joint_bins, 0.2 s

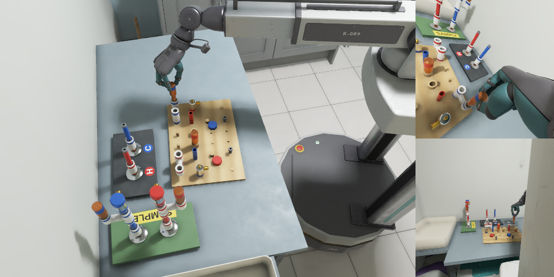R joints 0 87 176 30 -63 -52, 770 94 972, -2 3 -100, 71 70 1, 16, tips 15 31 122, 23 62 123, 6 61 122, -8 28 65, -17 31 56. Torso joints 702. Base. Camera 535 835 1803, 9 -54 -84, -99 -13 -2

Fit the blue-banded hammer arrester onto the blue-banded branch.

128 126 128 128 129 127 2 128 128 128 128 128 128 128 128 128 128 128 128 128 128 128 128 128 128 128
